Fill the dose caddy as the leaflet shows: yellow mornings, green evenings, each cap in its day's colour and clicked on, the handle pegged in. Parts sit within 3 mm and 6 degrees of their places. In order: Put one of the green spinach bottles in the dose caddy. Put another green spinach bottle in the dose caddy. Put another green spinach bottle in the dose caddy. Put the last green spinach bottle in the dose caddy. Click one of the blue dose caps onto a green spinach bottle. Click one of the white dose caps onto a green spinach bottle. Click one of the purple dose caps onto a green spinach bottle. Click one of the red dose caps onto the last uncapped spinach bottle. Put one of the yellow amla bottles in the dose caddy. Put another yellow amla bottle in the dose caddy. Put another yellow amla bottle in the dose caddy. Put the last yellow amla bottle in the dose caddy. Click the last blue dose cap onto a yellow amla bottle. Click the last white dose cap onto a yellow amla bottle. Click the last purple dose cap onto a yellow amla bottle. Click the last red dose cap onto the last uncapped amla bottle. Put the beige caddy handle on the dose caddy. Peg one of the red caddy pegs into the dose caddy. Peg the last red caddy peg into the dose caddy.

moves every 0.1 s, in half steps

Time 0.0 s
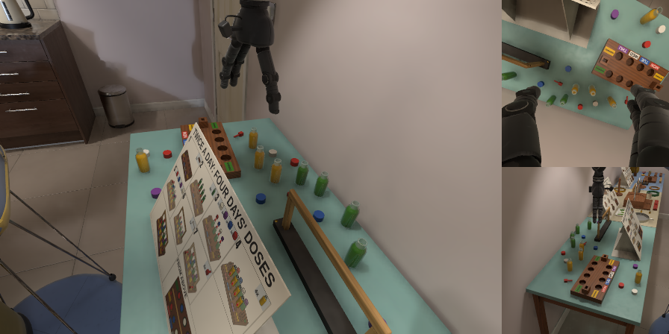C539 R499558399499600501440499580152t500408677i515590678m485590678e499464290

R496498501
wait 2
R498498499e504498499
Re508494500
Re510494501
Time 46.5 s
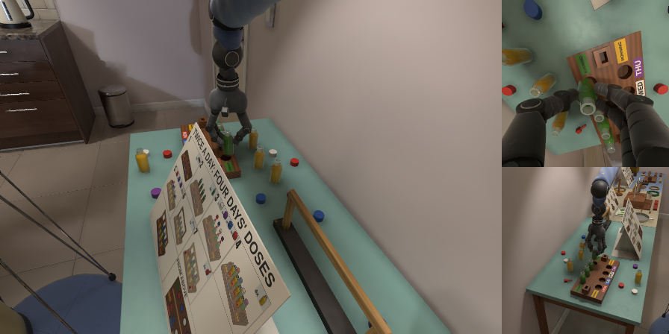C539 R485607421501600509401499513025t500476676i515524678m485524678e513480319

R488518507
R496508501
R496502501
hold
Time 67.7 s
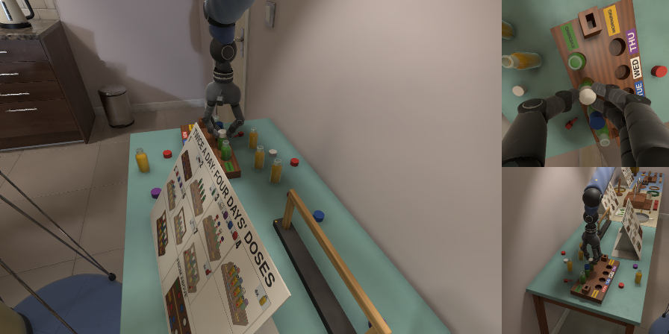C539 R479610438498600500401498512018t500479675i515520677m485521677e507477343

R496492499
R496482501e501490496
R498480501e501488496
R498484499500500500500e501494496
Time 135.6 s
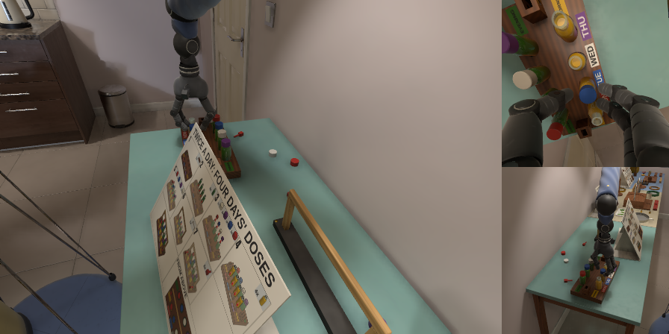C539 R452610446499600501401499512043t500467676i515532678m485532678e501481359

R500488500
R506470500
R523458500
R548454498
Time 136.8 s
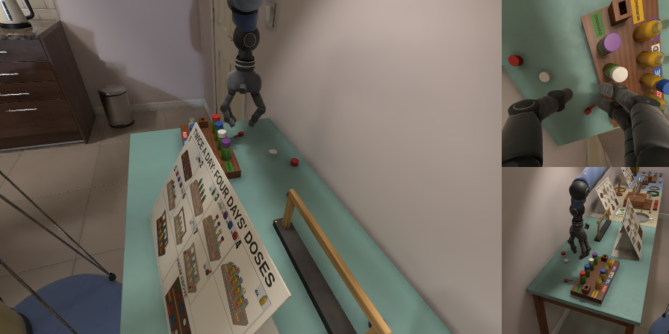C539 R498604445498600500401498512044t500467676i515533678m485532678e507476344

R596542490
R592548489
R582548488e501532504
R566546492e500530508
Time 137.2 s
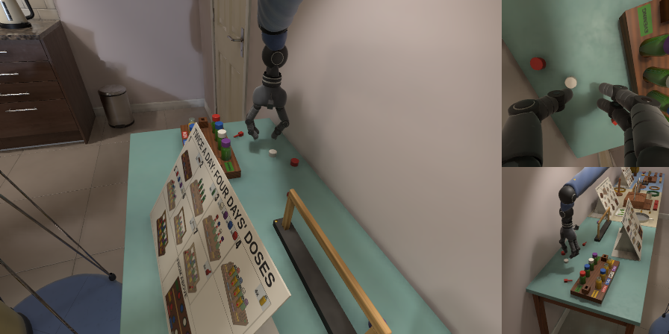C539 R518615442498600500401498512044t500467676i515533678m485532678e508482344

R547538496e497530512
R523528498e497526510
R508516500
hold
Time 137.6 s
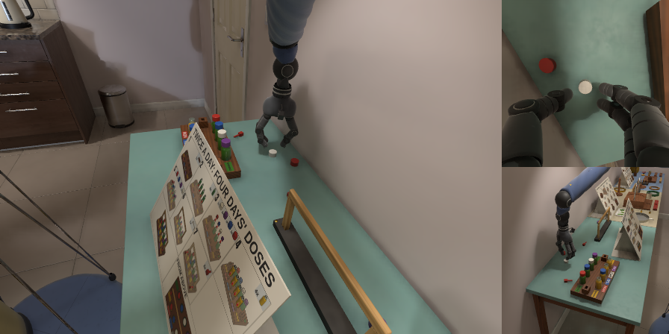C539 R526622442499600500401499512044t500466676i515533678m485532678e507486345

hold
hold
R498508499t500501500i500499500m500499500
R499520498t500506499i500496499m500495499
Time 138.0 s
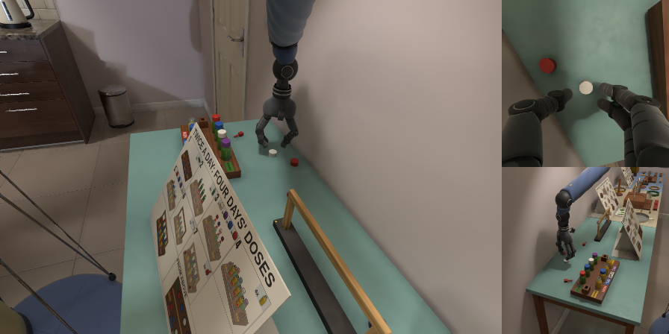C539 R526623442499600501401499512044t500467676i515533678m485532678e507486345

R499534498t500501500i500499500m500499500
R498540499t500507499i500494499m500494499
R496534499t500498501i500500501m500501501
R498518499
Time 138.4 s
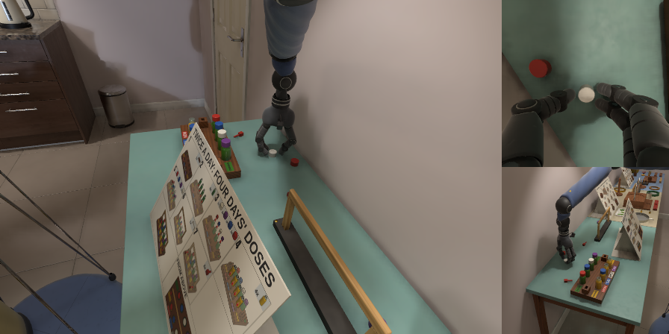C539 R526631441499600500401499512035t500472676i515529677m485528677e507492346

R498504499
hold
hold
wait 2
Rt500504500i500496500m500496500
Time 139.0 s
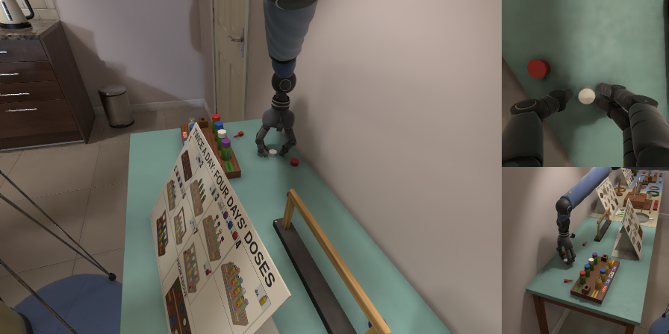C539 R526632441499600501401499512039t500468677i515530678m485530678e507492346

Rt500512500i500488500m500488500
R496496499
R490478499t500504499i500497499m500497499
R478458498t500511496i500492497m500492497
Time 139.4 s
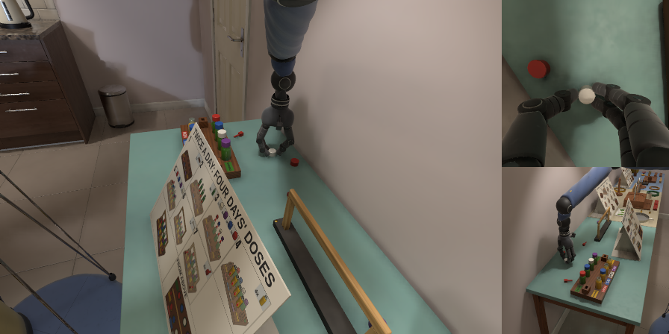C539 R525629441500600501401499512023t500477677i515522678m485522678e507492345

R454436494t500518492i500487495m500486494
R430426492e505452483
R416426489i500487495m500486495
R410432489t500518493i500486495m500485495
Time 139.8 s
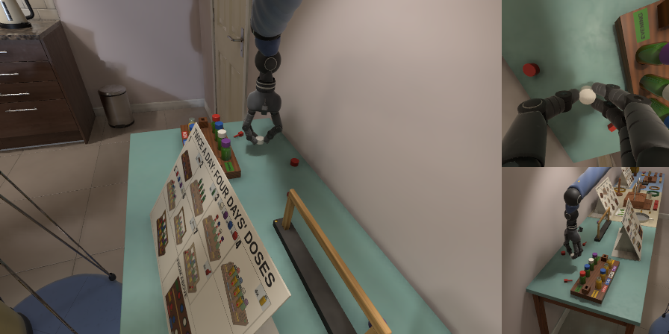C539 R510614439500600501401500512019t500479675i515520677m485520677e509482340

R409436491
R407442491
R403446491
R399454490e496476507
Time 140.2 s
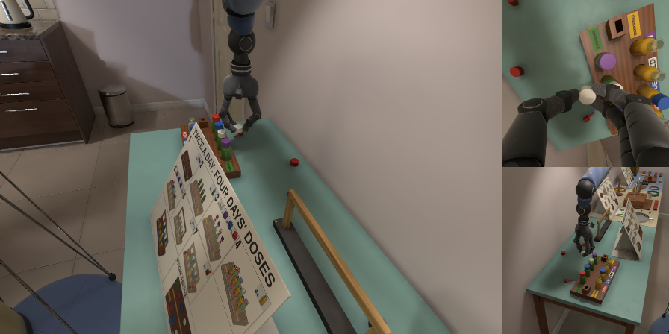C539 R490603437500600501401500512018t500479675i515520677m485520677e509475337

R395462491
R390474492
R391490490
R397500492e490508532
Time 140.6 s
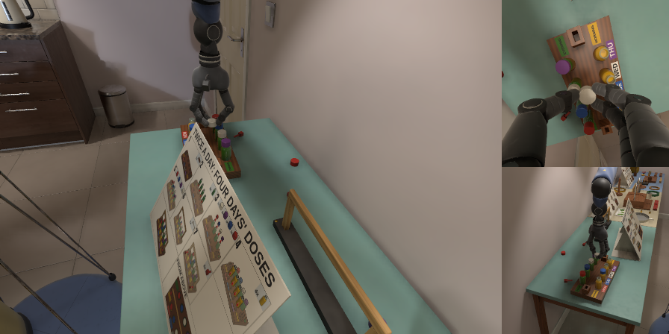C539 R468598435500600501401500512018t500479675i515520677m485520677e508472341

R415516494e492514529
R435526496
R464526497
R484518500
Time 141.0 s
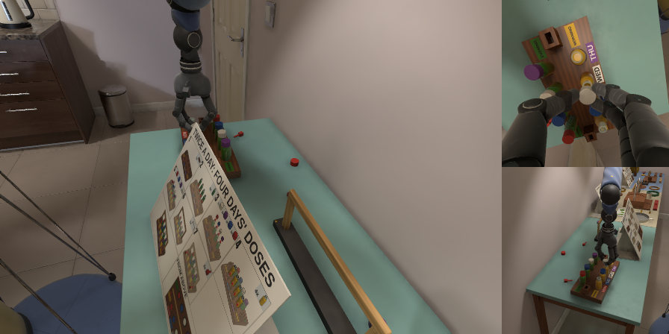C539 R457604434500600501401499512018t500480675i515520677m485520677e506476346

R496510501
R496504499
R496500499
hold
R498498501
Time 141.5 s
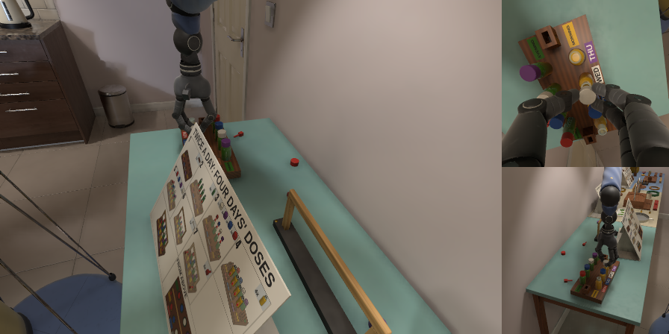C539 R456605434499600501401499512018t500480675i515520677m485520677e506477347

hold
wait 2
R498500493499500498500
R497502487499500496500
R499504489499500496500
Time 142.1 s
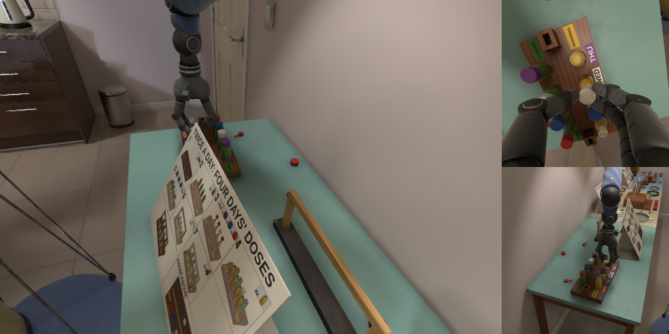C539 R456605432500600500401500512018t500480675i515520677m485520677e506477347

R499504496
R498508501
R498512501
R496508501
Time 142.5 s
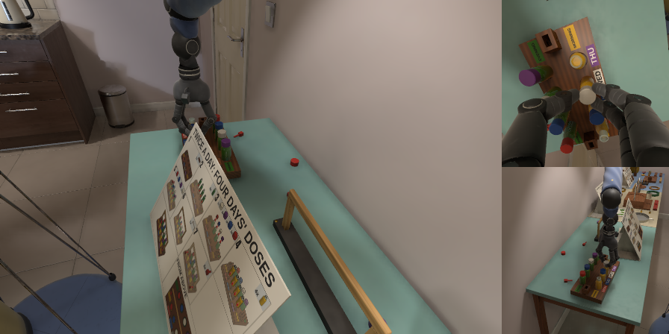C539 R456607432501600500401501512018t500480675i515520677m485520677e506478347

hold
hold
hold
R498506499
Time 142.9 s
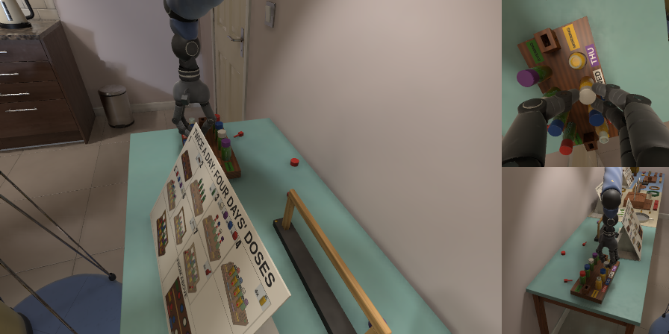C539 R456608432501600500401501512018t500480675i515520677m485520677e506479347

R498514499
R498514501
R498508501
hold
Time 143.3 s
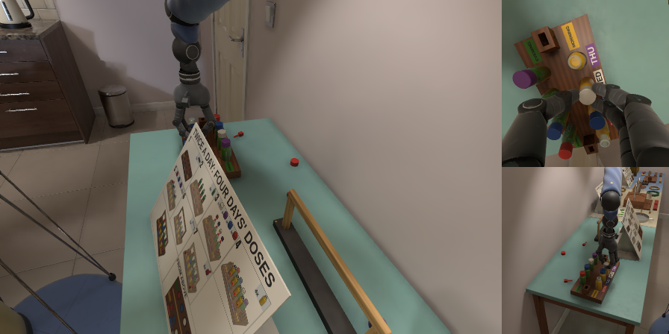C539 R456610432501600500401501512018t500480675i515520677m485520677e506480348

R498502499
R498492499
R498482499
R498480501
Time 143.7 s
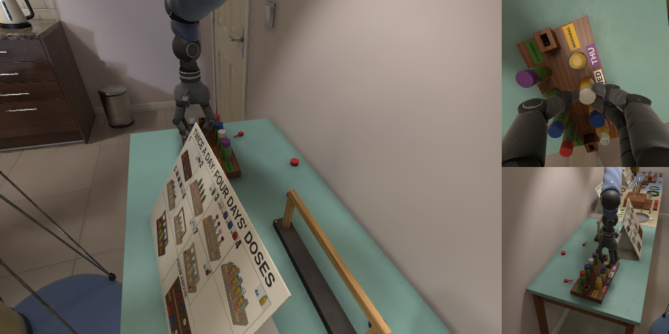C539 R457608432501600500401501512018t500479676i515520677m485520677e506480347

R496484501
hold
hold
R498496499
Re501498498
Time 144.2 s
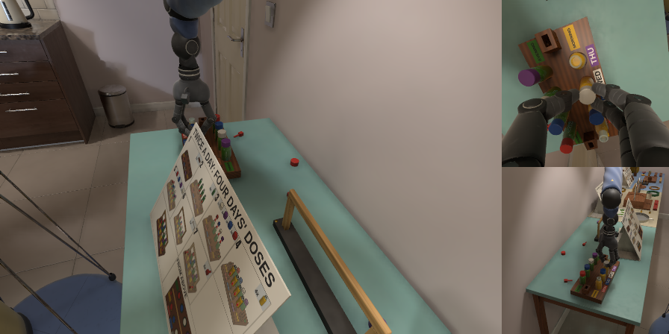C539 R456607432501600500401501512018t500479676i515520677m485520677e506479347

hold
hold
R498508501t500514495i500489497m500489497
R498518501t500505498i500496499m500496499
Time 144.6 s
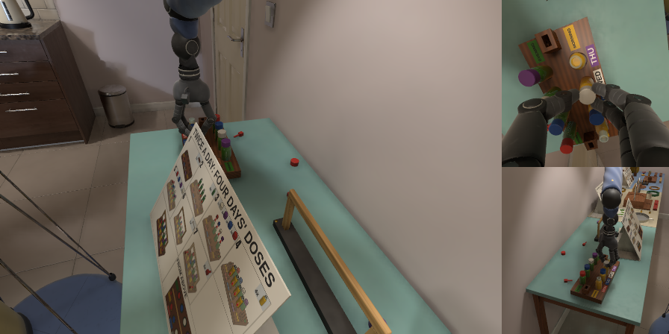C539 R456608432501600500401501512018t500479676i515520677m485520677e506479347

R498514501t500499500i500501500m500501500
Rt500498500i500502500m500502500
Rt500497500i500503500m500503500
Rt500496500i500504500m500504500
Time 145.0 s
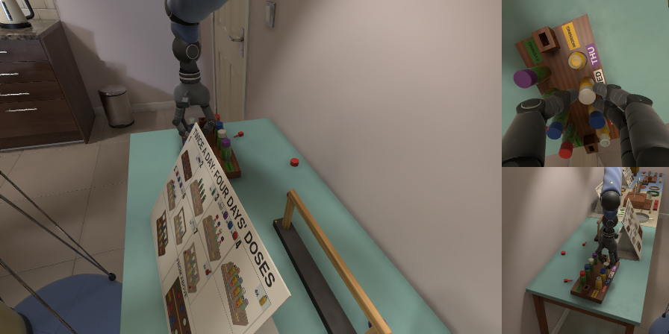C539 R456610432501600500401501512024t500477676i515522677m485523678e506480348

Rt500489500i500511500m500510500
Rt500491500i500509500
hold
hold
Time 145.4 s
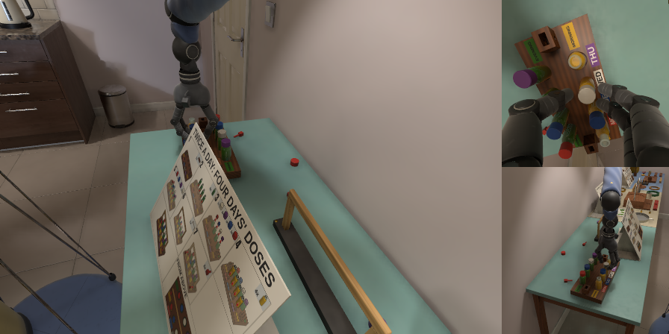C539 R456610432501600500401501512042t500467676i515532677m485532678e506480348

R501478496
R507458489t500499501i500500501
R521446474500498500500e511464459
R538446458500496500500e513458441
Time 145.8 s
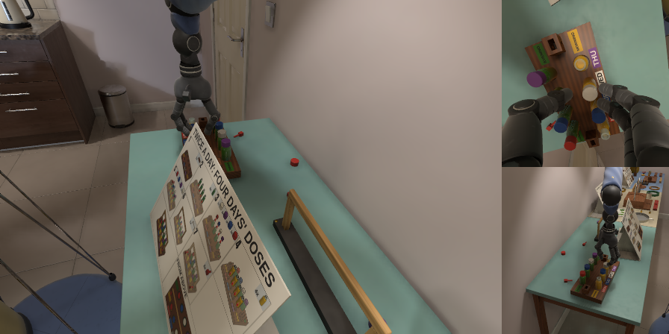C539 R459603429502600500401502512044t500466677i515533678m485532678e507475343

R557454440500492500500
R567468431499488502500
R573478426498482501500
R575484424498476499500e515486401
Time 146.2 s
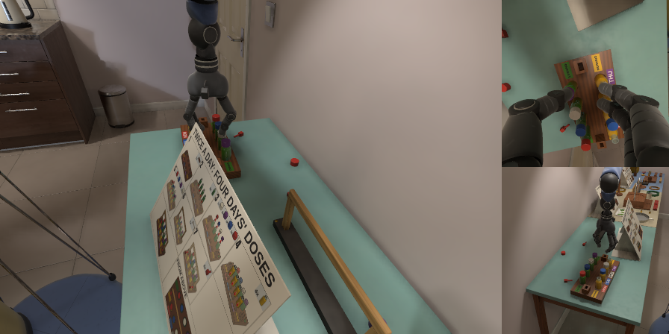C539 R473596415501600500400501502044t500466677i515532678m485532678e512469323

R573488424498472499500e511484402
R571488423500468500500e505484402
R573488426500466500500
R573486426498466499500
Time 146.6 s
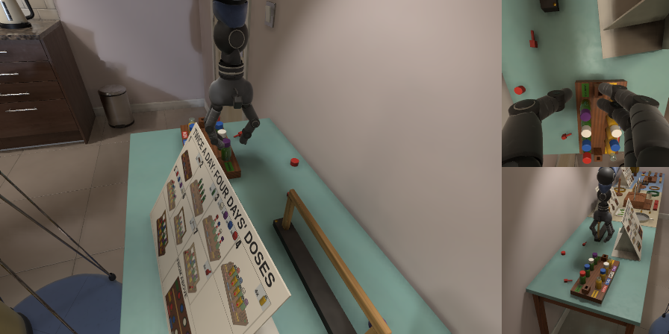C539 R490594399501600501402501479044t500466677i515532678m485532678e513466301

R575484424498466499500
R575486426500466500500e493494414
R575486426500464500500e491492415
R575484426500464500500e488492418
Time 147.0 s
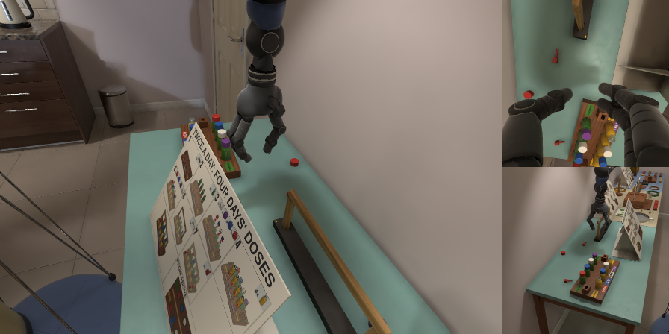C539 R507591383500600501411501454044t500466677i515532678m485532678e512464282

R573486426498466499500
R575484424498466499500
R575488424500466500500
R575490426500466500500e484498440
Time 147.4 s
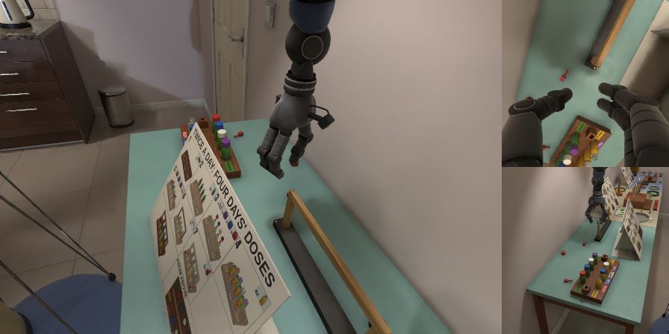C539 R522589368500600501424500435044t500466677i515532678m485532678e509464265

R571496423500466500500
R570500423501464498500
R565510418499464498500
R561516415499466498500e486510457
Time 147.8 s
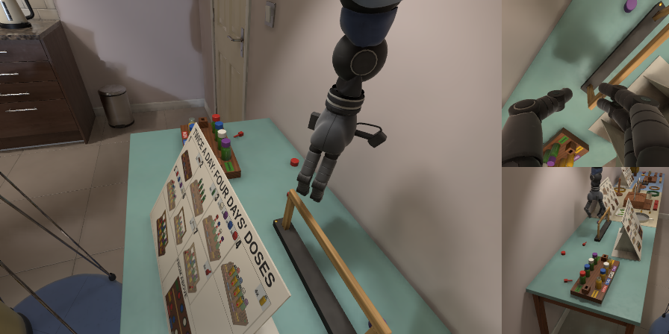C539 R540590349499600501446501416044t500466677i515532678m485532678e505465253

R555524415500466500500
R551530416500466500500e487534453
R545540413501466498500e487548453
R539546413501468498500e486540457
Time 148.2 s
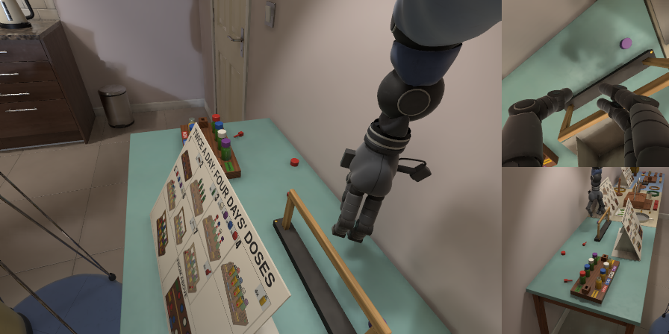C539 R552597330498600501470501405044t500466677i515532678m485532678e502470242

R535550414501474498500e486542459
R530552415499478498500e486552459
R527556418499482498500e488542468
R526558422501488498500e491534479
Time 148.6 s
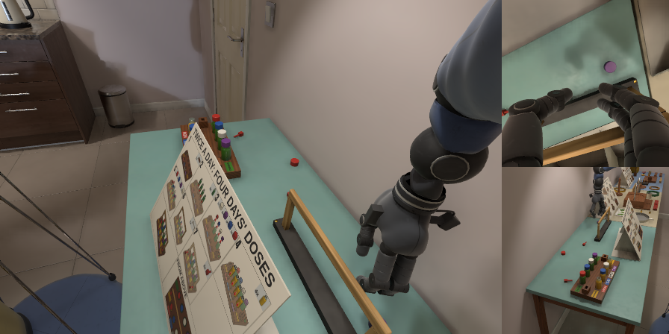C539 R560610311498600501487500401044t500466677i515532678m485532678e499479233

R523554436501492498500e492538482
R515548448e493542486
R509536467
R504520485
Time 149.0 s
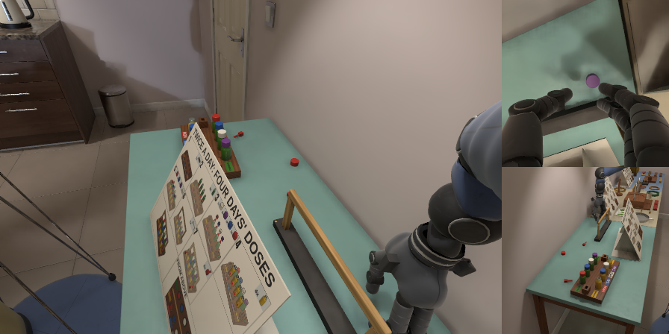C539 R564620300498600501491500400044t500466677i515532678m485532678e497486229

R501504496
hold
R498496501500500500500
hold
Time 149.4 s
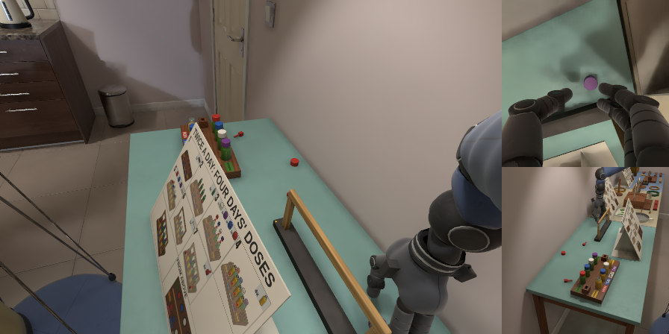C539 R565622299499600501490501400044t500466677i515532678m485532678e497486229

hold
R502508494500506500500
R506520491500512500500
R507528489500514500500
